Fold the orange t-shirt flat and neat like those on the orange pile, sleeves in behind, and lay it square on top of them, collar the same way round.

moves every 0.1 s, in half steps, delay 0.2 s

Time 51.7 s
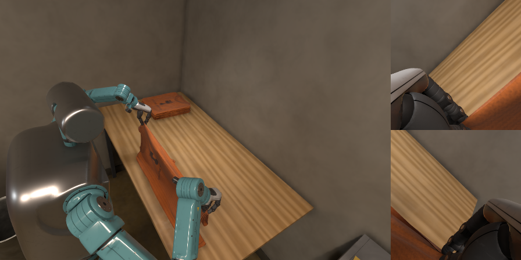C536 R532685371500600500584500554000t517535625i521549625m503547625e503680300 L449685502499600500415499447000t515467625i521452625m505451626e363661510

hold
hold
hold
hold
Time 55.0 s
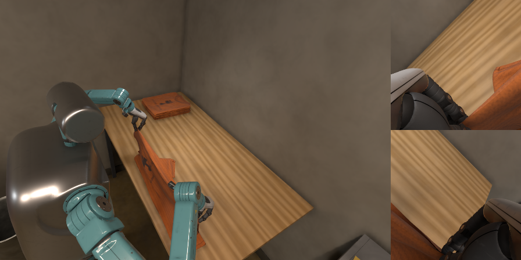C536 R524693367488599492584515553000t517535625i521549625m503546625e501670291 L442693497487599492416485447000t515467625i521452625m505451626e360661509

R527534516498500502500 L527534518500500502500
R527534516 L527534518
R529534518 L529536518498500502500
R527534518500500500500 L527534518
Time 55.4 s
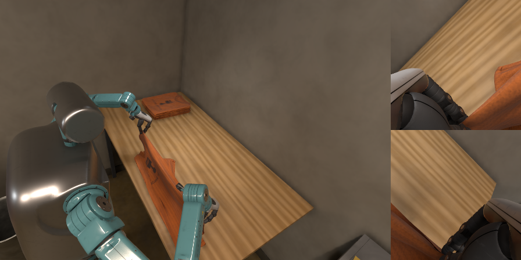C536 R530701370486599491583517553000t517535625i521549625m503546625e503675295 L448700501486599491417484447000t515467625i521452625m505451626e365666510

R527534518500500502500 L527534516
R527534518498500502500 L527534518500500502500
R529532518 L529532518
R527532518 L529532518498500502500
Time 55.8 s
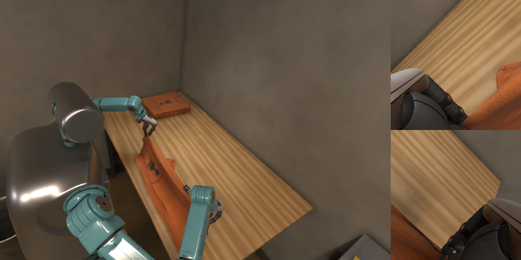C536 R536708374484598490583518553000t517535625i521549625m503546625e504679300 L454708505485598490417482447000t515467625i521452625m505451626e370671509

R527530516500500502500 L527530518
R527530516498500502500e502520528 L525530518
R527530516e502522530 L525530516500500500500
R525528516 L527528516
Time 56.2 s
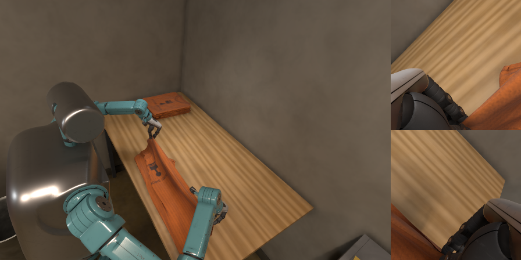C536 R542715378483598489583520552000t517535625i521549625m503546625e505682305 L460715508483598489417480448000t515467625i521452625m505451626e376675508

R527526516500500500500 L527526516
R527524516 L525524516500500500500
R525524516 L523524516
R523522514 L523524516
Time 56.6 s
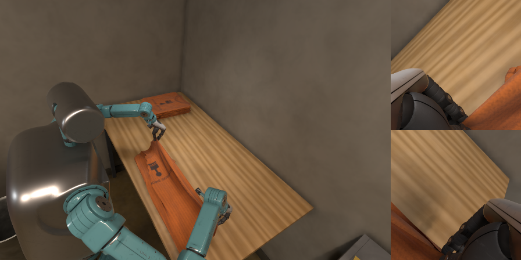C536 R548721382482598488583521552000t517535625i521549625m503546624e505686311 L466721512483598489417479448000t515467625i521452625m505451626e381679507

R521522515 L523522514
R523520513 L523518514
R521518513 L521518513
R519516511 L519516511
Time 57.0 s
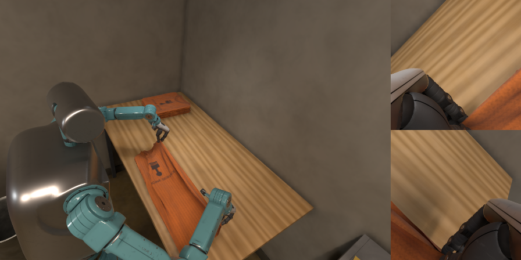C536 R553726385482598488583521552000t517535625i521549625m503546624e506688316 L471726515482598488417479448000t515467625i521452625m505451626e386681506

R511510507 L510510505
hold
L500500500
hold
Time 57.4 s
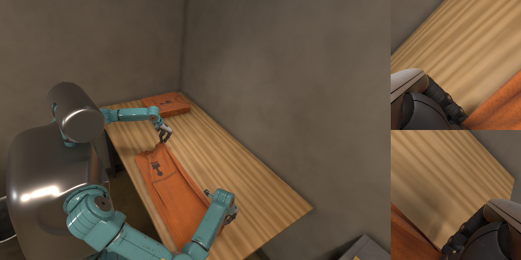C536 R557729387482598489583521552000t517535625i521549625m503546624e507689319 L475729517482598489417479448000t515467625i521452625m505451626e390682505

hold
R500500500
hold
hold
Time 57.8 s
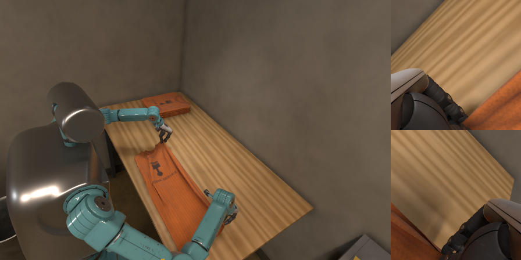C536 R557729387482598489583521552000t517535625i521549625m503546624e507689319 L475729518483598489417479448000t515467625i521452625m505451626e390682505

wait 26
R506508506 L506508506
R515516509 L515516511500500502500
R521522513500500502500 L521522513
R523522514 L523522514
R523522516 L525522516500500500500
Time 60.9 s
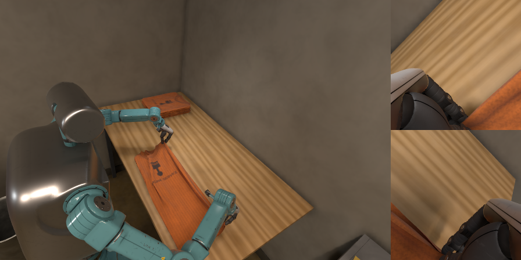C536 R559732388482598489583521552000t517535625i521549625m503546624e507689321 L477732519482598489417478448000t515467625i521452625m505451626e392683504

R523524516498502500500 L525524518500500502500
R527524518498500502500 L525524518
R527524518498500502500 L527522518498500502500
R527520518498500502500 L527520516498500502500
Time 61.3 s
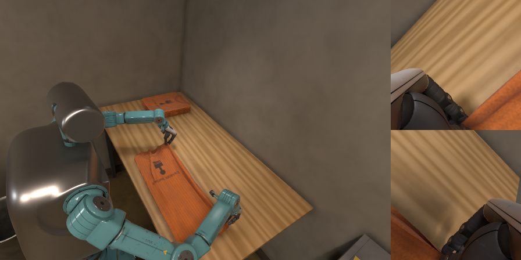C536 R564737392481597488583523552000t517535625i521549625m503546624e508689327 L482737522480597488418477448000t515467625i521452625m505451626e399684502

R525518516498500502500 L527520516498500502500
R525516514 L525518516
R521514513498500500500i496474486 L521514513500500502500
R513508507 L513506507
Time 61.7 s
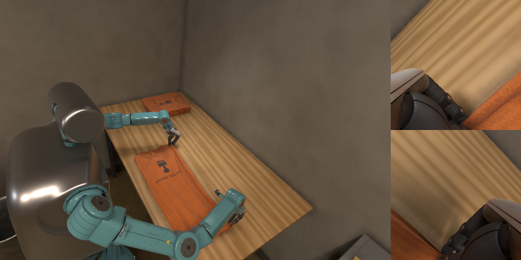C536 R569741395478597487582525552000t517535625i521549625m503546624e509688337 L487741526479597486418475448000t515467625i521452625m505451626e408684499

R504502504500500500500
Rm502489494
R500500500
hold
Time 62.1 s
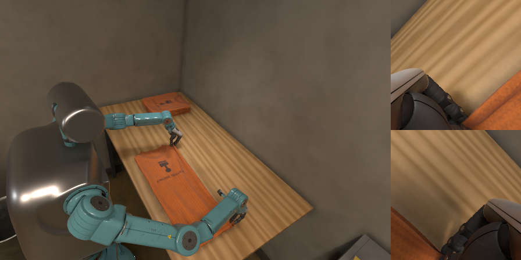C536 R572742397478597486582526551000t517534625i522548625m503546624e510686342 L490742527478597487418474448000t515467625i521452625m505451626e413683497

Rm501489493
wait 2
R506502504 L506502504
R515504509 L513506509
R519506513502500498500 L519508513500500498500
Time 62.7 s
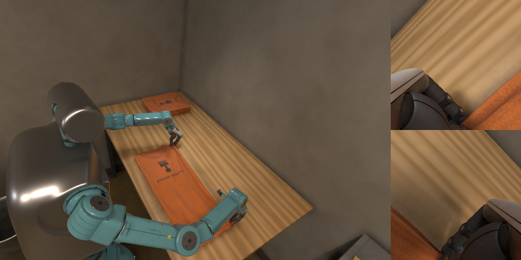C536 R572742397478597486582526551000t517534625i522548625m504546625e510686342 L490742527478597487418474448000t515467625i521452625m505451626e412683497

R521506513 L521508515
R517506509 L517504511502500498500
R508502505500500498500
hold
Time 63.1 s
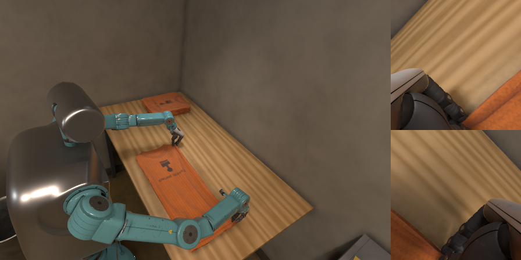C536 R575744399479597487582525552000t517534625i522548625m504546625e510684347 L493744530479597486418475448000t515467625i521452625m505451626e418681494

hold
hold
hold
Rt503541480 Lt505460481
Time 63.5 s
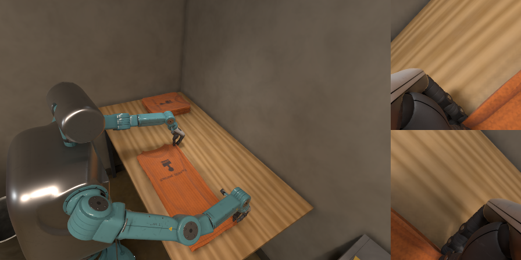C536 R576744400480597487582524552000t517534625i522548625m504546625e510683349 L494744530479597487418476448000t515467625i521452625m505451626e419681494

Rt502533485i497482491m500495496 Lt504467486i498517491m500509494
Rt499513495i499501499m500509500 Lt502487495i500499498m499495498
Rt498494499i500517501m500518501 Lt500505499i500484501m500487500
Rt498489500i500519501m501516501 Lt500510500i500481501m501483500
Rt498486500i499519499m501518500 Lt500513501i500481500m501483500
Rt499492500i500509499m500509500 Lt500507501i500491500m500491500
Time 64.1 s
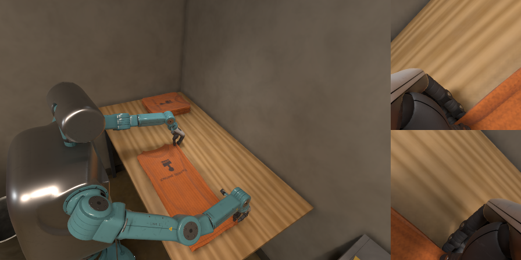C536 R576744400480597487582524552003t516536624i521554626m504555625e510683349 L494744530479597487418476448004t515464624i521447625m503445625e419681494

Rt500498500i500502500m500504500 Lt500502500i500498500m500498500
hold
hold
Rt500501500i500499500
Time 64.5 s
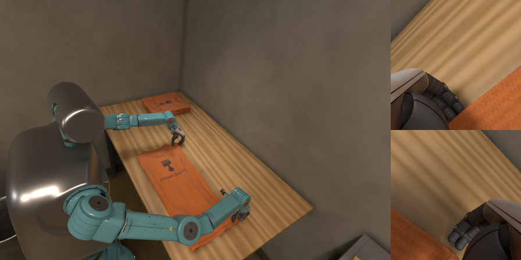C536 R576744400480597487582524552031t515524624i521570625m504570625e510683349 L494744530479597487418476448031t515476625i521430626m504430625e419681494

hold
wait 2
R508482505506500494500t500496500i500504500m500504500 L508482503503500492500t500504500i500496500m500496500
R515464509509500485500t500490500i500510500m500509500 L515464507509500485500t500509500i500491500m500490500
R508448503511500481500t500489500i500511500m500510500 L508450505513500481500t500511500i500489500m500489500
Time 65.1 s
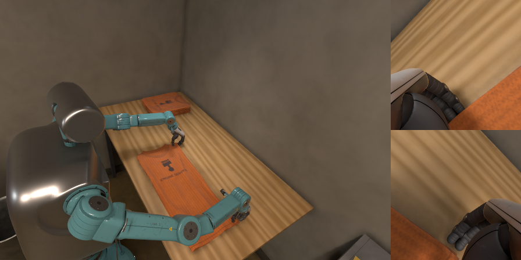C536 R576744400480597488582524552029t515525624i521569626m505569625e510683349 L494744530480597487418476448029t515475624i521431626m504431625e419681494

R498442498513500479500 L498442498513500479500e440502532
R490438495513500481500 L490436495511500481500
R485438491511500483500 L485438491509500483500
R479442485509500487500 L479442487509500485500
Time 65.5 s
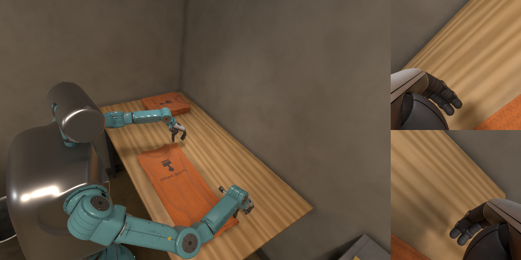C536 R578732401494600496585507553051t515514625i521580626m504580625e510686339 L496732531494600496416493447051t515486624i521420626m504420625e410682499

R473446482509498489500e496498442 L473448482507500487500
R469452480507498489500 L469454480505500490500
R469462482505500492500 L469462480505500492500
R481480489 L481478487
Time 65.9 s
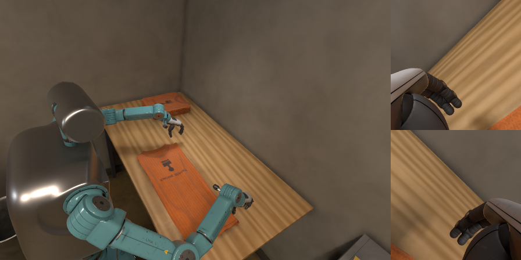C536 R574720398505600503584494554052t515514624i521580626m504580625e509687327 L492720528505600503416505446052t515487624i521420626m504420625e398681504

hold
hold
hold
hold
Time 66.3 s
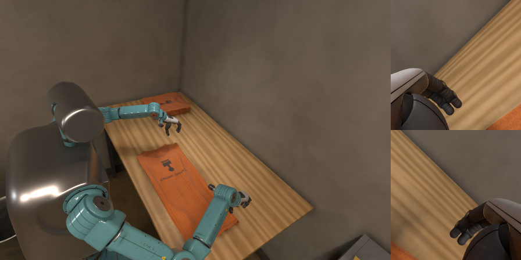C536 R570716396507600505584491553052t515514624i521580626m504580625e508687321 L488716526507600505416509447052t515487624i521420626m504420625e392680505

B499496506
R500500500 B498489516
B498482528
B497475539
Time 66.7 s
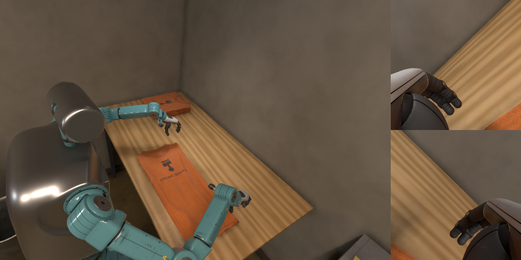C536 R571716397507600505584492554052t515514624i521580626m504580625e508687321 L487716526507600505417509445052t515487624i521420626m504420625e391680505

B496468548
B496462557
B496458564
B495455570
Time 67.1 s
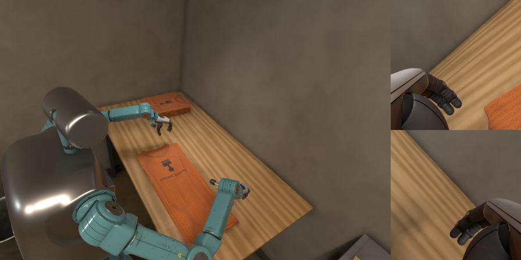C536 R572716408506600505576492565052t515514624i521580626m504580625e519687324 L472716526507600505424509435052t515487624i521420626m504420625e382680493

B495452573
B496450576
B496450576
B496451575
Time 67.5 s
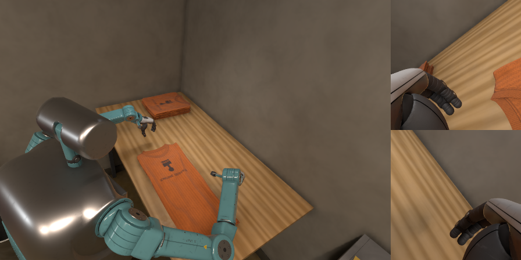C536 R571716427505600507560492580052t515514624i521580626m504580625e537687334 L448716520505600507440509420052t515487624i521420626m504420625e367680470

B495453572
B495456567
B496461560
B497466553
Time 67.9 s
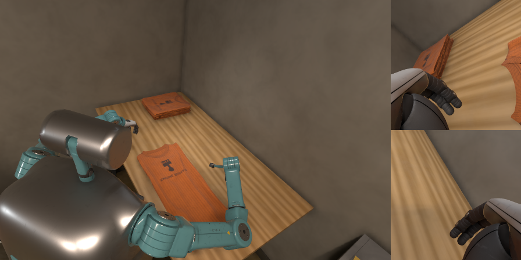C536 R566716447503600508540492591052t515514624i521580626m504580625e554687348 L425716509504600508460509409052t515487624i521420626m504420625e357680441

L498502502 B497471544
B497478534
B498486523
B499493511
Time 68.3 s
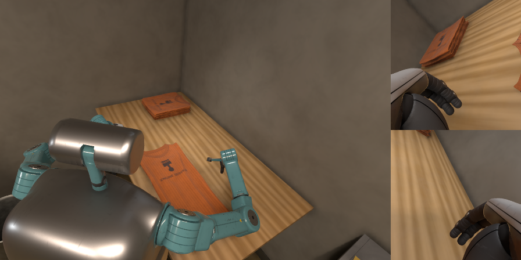C536 R560716459502600508526492596052t515514624i521580626m504580625e564687361 L411716499502600508475509404052t515487624i521420626m504420625e355680420

hold
hold
hold
hold
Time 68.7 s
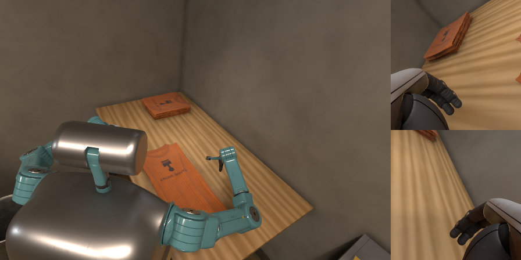C536 R559716462502600508523492597052t515514624i521580626m504580625e567687364 L409716497502600508478509403052t515487624i521420626m504420625e355680414

R500500500 L504500498
R494500498500494500500 L521500487500494500500
R488500499500490500500 L540500475498488500500
R486502499498486500500 L554502466498486500500
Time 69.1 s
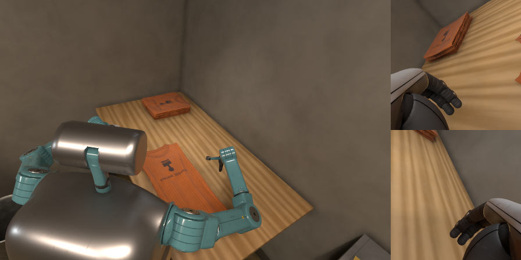C536 R558716461502600508522492597052t515514624i521580626m504580625e567687364 L409716496502600508478509403052t515487624i521420626m504420625e355680414

R484502499498484500500 L560502462498484500500
R480502499498482500500 L563504460498482500500
R478502497500482500500 L565504458498482500500
R478504499500482500500 L567506453498480500500
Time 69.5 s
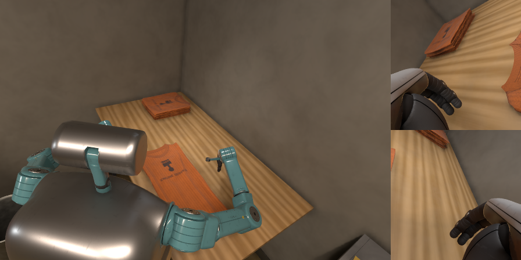C536 R555717461501600507512493599052t515514624i521580626m504580625e567686364 L421717489501600507489507401052t515487624i521420626m504420625e360684416

R478506499498482500500 L569508451498480500500
R476508500498480500500 L571510449498480500500
R474508500498480500500 L573508449498478500500e567516510
R472510500498480500500 L573510447498478500500e573514509
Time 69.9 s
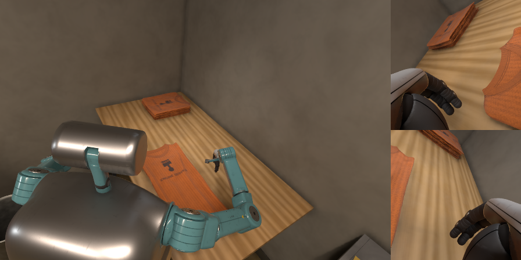C536 R551717461500600507500493600052t515514624i521580626m504580625e567686365 L433718480501600506502506400052t515487624i521420626m504420625e371688418

R472510500498480500500 L570510445498478500500
R472512500498478500500 L568514443498478500500
R472512502498478500500 L569514445498478500500
R470512502498480500500 L566514443498478502500
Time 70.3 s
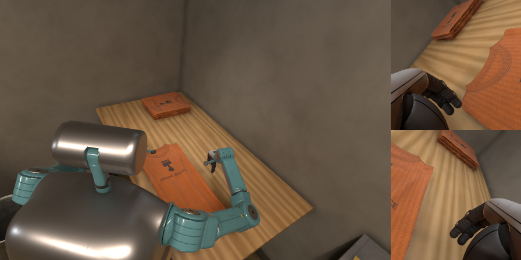C536 R545719461500600505485495599052t515514624i521580626m504580625e565687366 L448720469500600505518505402052t515487624i521420626m504420625e385692419

R470512502498480500500 L566514443498480500500e574498495
R472514502498480500500 L563516446496482500500e554454524
R474514502498482500500 L557516452496484500500e545430537
R472518502498482500500 L549520455498484500500e548442525
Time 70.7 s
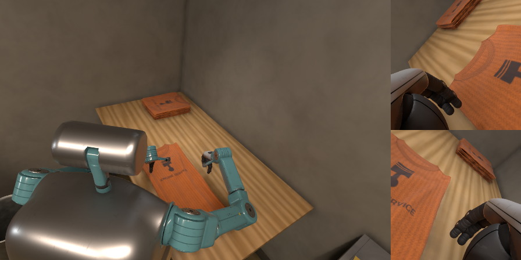C536 R538722461499600504468496595052t515514624i521580626m504580625e564687368 L464723455499600504535504406052t515487624i521420626m504420625e402695417

R474524502498484498500 L549524451498484498500e555466506
R472528502498484498500 L547526451496486498500e554480494
R474532504498484498500 L545526453496488498500e553484488
R474534504498484500500 L541526457496488498500e549486487
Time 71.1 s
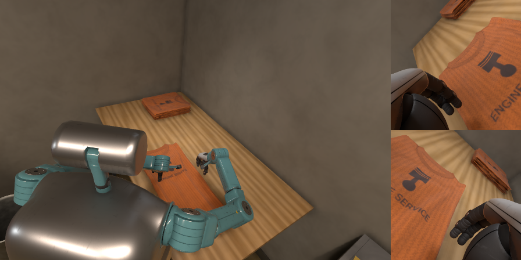C536 R532727462499600502456498590052t515514624i521580626m504580625e561688370 L475728445499600502546503411052t515487624i521420626m504420625e413684422

R476532504498486500500 L538526461498490498500e545492485
R486520503 L524516474498494498500e529496490
R494508500 L509506489e510498495
hold
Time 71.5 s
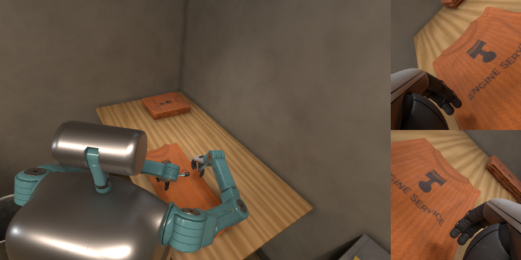C536 R527733462500600500447500585052t515514624i521580626m504580625e557690373 L484734436500600500553501415052t515487624i521420626m504420625e424681419

L500500500500500500500
L500502500
R502512500 L500512498
R502526500498498498500 L498526498
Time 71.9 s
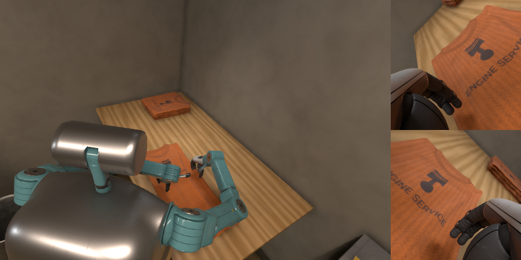C536 R527734462500600500447500585052t515514624i521580626m504580625e557690373 L484734435500600500553500415052t515487624i521420626m504420625e425681418

R502534500 L498534498
R502532502500500500500 L498536498
R502522500 L500524498
R502510500
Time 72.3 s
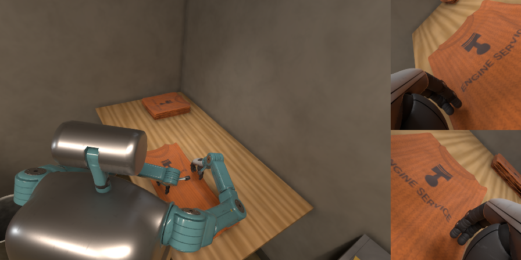C536 R527739462500600499446501584052t515514624i521580626m504580625e555691374 L484739435500600500553500415052t515487624i521420626m504420625e425683417

R500502500
hold
hold
R500502500 L500504500
R500504500 L500506500
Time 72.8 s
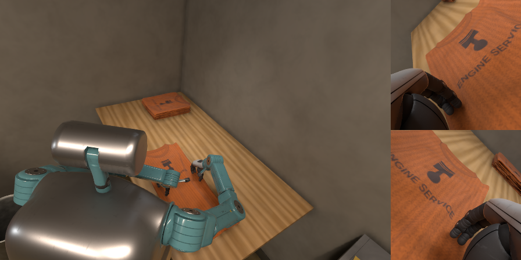C536 R527741462500600500446500584052t515514624i521580626m504580625e555692373 L484741435500600500553500415052t515487624i521420626m504420625e425684416

R500508500 L500508500
R500508500 L500508500
R500508500 L500506500
R500506500 L500506500
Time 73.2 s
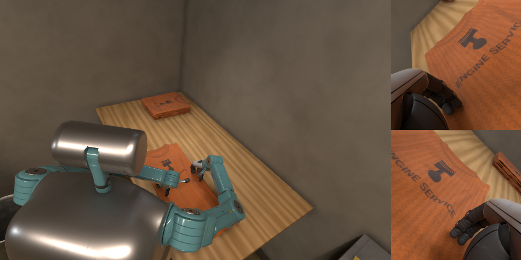C536 R527743462500600500446500584052t515514624i521580626m504580625e555693373 L484743435500600500553500415052t515487624i521420626m504420625e425685416

R500506500 L500506500
R500506500 L500508500
R500508500 L500508500
R500508500 L500506500
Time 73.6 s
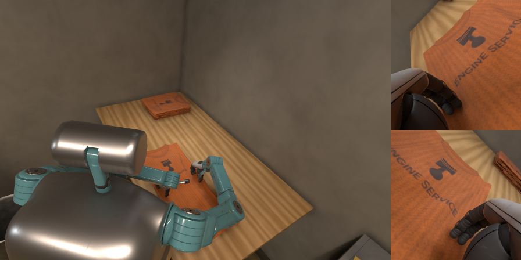C536 R527744462500600500446501584052t515514624i521580626m504580625e554693373 L484744435500600500553500415052t515487624i521420626m504420625e425685416

R500506500 L500506500
R500508500 L500508500
R500500500 L500500500
Rm499501500
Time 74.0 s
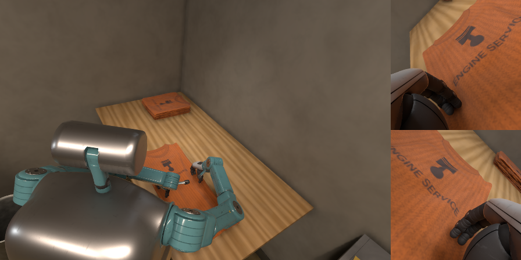C536 R527745462500600500446500584052t515513624i521580626m504580625e554693373 L484745435500600500553500415052t515487624i521419626m504420625e425686415

Ri500500499 Lt501500500i500501499
Rt501500500
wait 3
R500502500i500500501 L500502500
R500504500m501501501 L500504502i500500501
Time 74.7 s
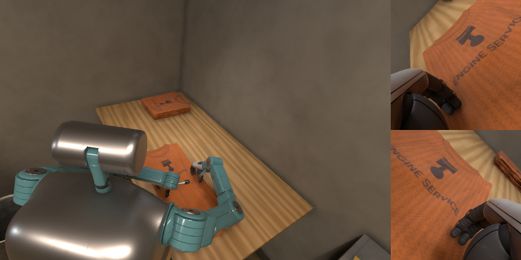C536 R527745462500600500446500584052t515513624i521581625m504580625e554693373 L484745435500600500553500415052t515487624i521420625m504420625e425686415

R500506500 L500506502
R500508500
L500506500
R500508500m500501500
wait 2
Rt500503500i500497500m500498500 Lt500497500i500503500m500503500
Rt500505500i500495500m500495500 Lt500495500i500505500m500505500
Ri500495500 Li500505500
R500510498t500505500i500494500m500495500 Lt500495500i500506500m500505500
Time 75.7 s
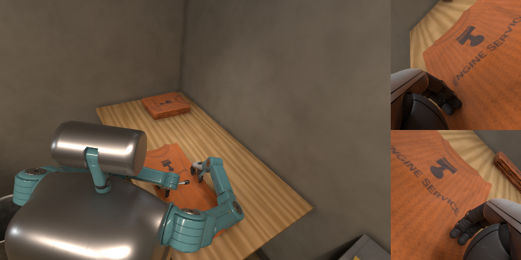C536 R527745462500600500446500584051t515513624i521579626m504579625e554694373 L484745435500600500553500415051t515486624i521421626m504421625e425686415

Rt500505500i500494500m500495500 Lt500496500i500506500m500505500
Ri500494500m500495500 L500508500t500496500i500506500m500505500
R502510498t500505500i500494500m500495500 Lt500496500i500506500m500505500
Rt500505500i500493500m500495500 Lt500495500i500507500m500505500
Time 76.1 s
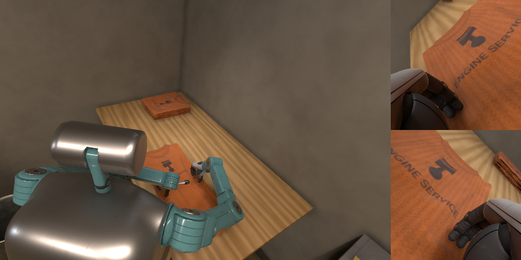C536 R527745462500600500446500584042t515517625i521573626m504573625e553694373 L484745435500600500553500415041t515483624i521426626m504427625e425686415

Rt500505499i500493499m500495500 L500506500t500495500i500507500m500505500
Rt500506499i500493499m500495500 Lt500495500i500507500m500505500
Rt500506500i500493500m500495500 Lt500495500i500507499m500505500
Ri500495500m500496500 Lt500494500i500508499m500505500
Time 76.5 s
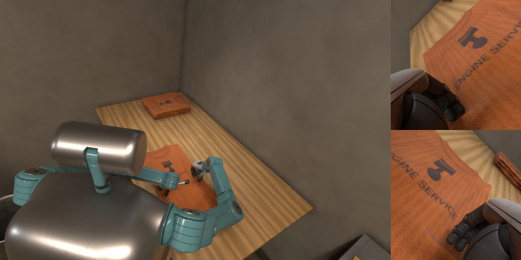C536 R527745462500600500446500584032t515520624i521567626m504567625e554694373 L484745435500600500553500415032t515480625i521432626m504432625e425686415

Rt500504500i500494500m500496500 Lt500494500i500507500m500505500
Rt500506500i500493499m500496500 L500508500t500494500i500506500m500505500
Ri500493499m500496500 Lt500493500i500506500m500505500
Rt501507500i500493500m500496501 Lt500493499i500508499m500505500
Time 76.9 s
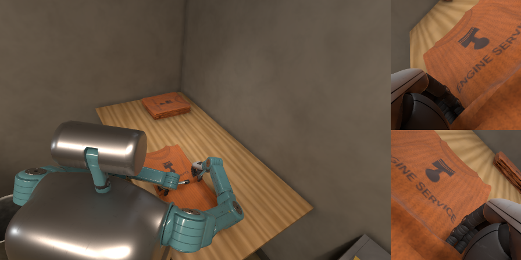C536 R527745462500600500446500584023t515523625i521561626m504562625e554694373 L484745435500600500553500415021t515475625i521439626m504438625e425686415

Rt501507500m500496501 L500506500t501492499i500508499m500505500
Rt501508499i499493499m500495500 Lt501492499i500508499m500505500
Rt500506499i499492498m500494499 L500508500500500500500i500504500m500505500
R502510498t500503499i500492498m500494499 Lt500498499i499501499m500506499
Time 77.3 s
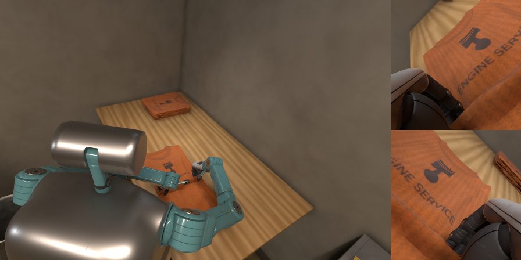C536 R527745463500600500446500584015t515528625i522556627m504558626e554694373 L484745435500600500553500415011t515470625i522445626m504444626e425686415

Rm500494499 Lm500506499
Ri500499499m500494499 L500506500m500507499
Ri499500500m500496500 Lt501496499i500503499m500501499
Rt501517495i498491496m500495497 Lt502482495i499511496m501505496
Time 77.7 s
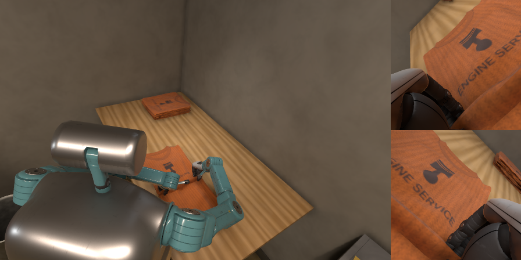C536 R527745463500600500446500584010t515528625i522551626m504553626e553694373 L484745435500600501553500415009t514471625i521446626m504448626e425686415

Rt503530489i498481491m500491494 Lt504469488i499519491m501509494
Rt505540482i497475487m501488492 L500506500t505461482i498524487m501512493
Rt504537483 Li499523488
Ri498477488
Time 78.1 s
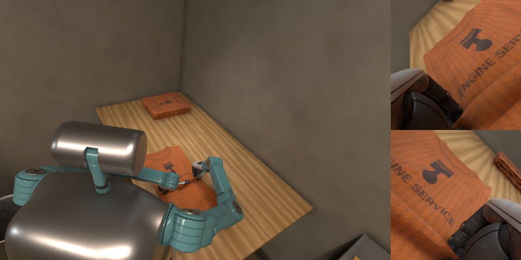C536 R527745462500600500446500584004t515531624i520549625m504551625e554694373 L484745435500600500553500415003t514468624i519449624m505449625e425686415

Rt504537483m498489494 L500508500
Ri497477487 Lt505463482i498523488m498512494
Rt504538482i497476487m499488494
R502510500m502487494 L500506502t505462482m499513493
